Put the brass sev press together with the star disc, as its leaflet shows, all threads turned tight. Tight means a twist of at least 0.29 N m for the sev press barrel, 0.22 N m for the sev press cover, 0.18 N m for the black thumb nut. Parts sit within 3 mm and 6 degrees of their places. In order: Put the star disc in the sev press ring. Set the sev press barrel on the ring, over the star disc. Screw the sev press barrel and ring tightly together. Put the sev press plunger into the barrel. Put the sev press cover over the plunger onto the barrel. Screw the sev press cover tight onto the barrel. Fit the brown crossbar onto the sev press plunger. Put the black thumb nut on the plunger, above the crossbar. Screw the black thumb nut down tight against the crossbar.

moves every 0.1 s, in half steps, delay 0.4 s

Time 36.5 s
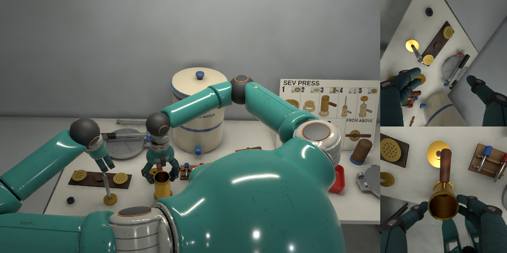C540 R482701417501600497595500530051t500463645i512532647m488532647e546634455 L432673421490583554449449569089t500553646i512448647m488448647e399636327

R500504500500532500500i500473492
R500504500500554500500m500473492
R500504500500576500500e500502500
R501506498500592497500
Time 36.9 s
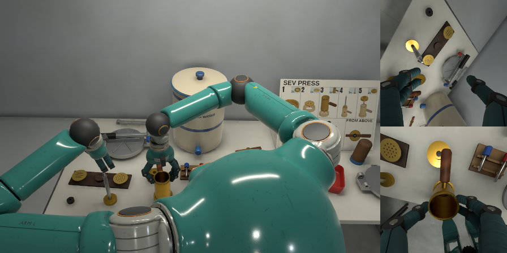C540 R481701417501600497596500529047t500467645i512531646m488531646e546634454 L432673421490583554448449569089t500553646i512448647m488448647e399636327

R501504498500602497500
R501504498500608500500
R501506498500608500500
R501504498500608497500e500506500
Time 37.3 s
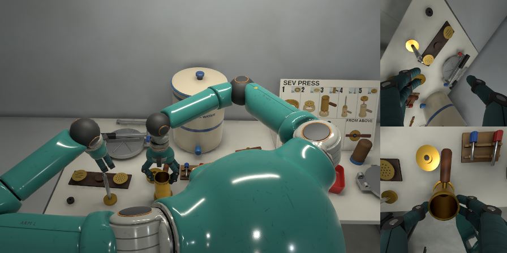C540 R481701417500600498600499491046t500467645i512531646m488531646e546635454 L432673421490583554449449569089t500553646i512448647m488448647e399636327

R501504498500606497500
R501506498500608497500
R501504498500608497500
R501504498500608497500e500508500
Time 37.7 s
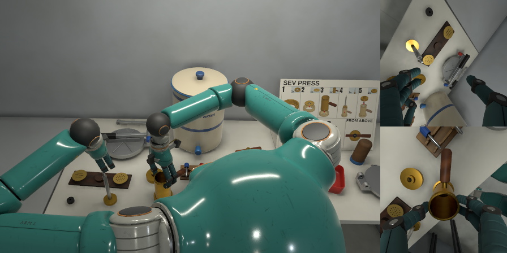C540 R481701417500600497564498423046t500467645i512531646m488531646e546637454 L432673421490583554448449569089t500553646i512448647m488448647e399636327

R501506498498608499500
R501504498500606500500
R501504498501608498500
R500506497500608497500
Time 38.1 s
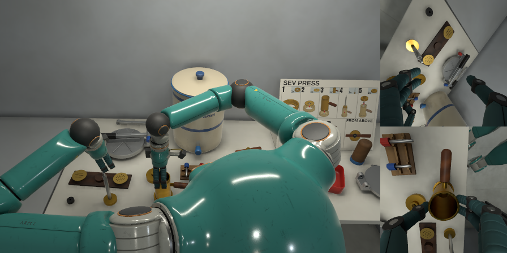C540 R481702417501600497489497401046t500467645i512531646m488531646e546638454 L432673421490583554448449569089t500553646i512448647m488448647e399636327

R500504497500608497500e501508498
R501504498500608497500
R500506500500608497500
R500504500500608497500
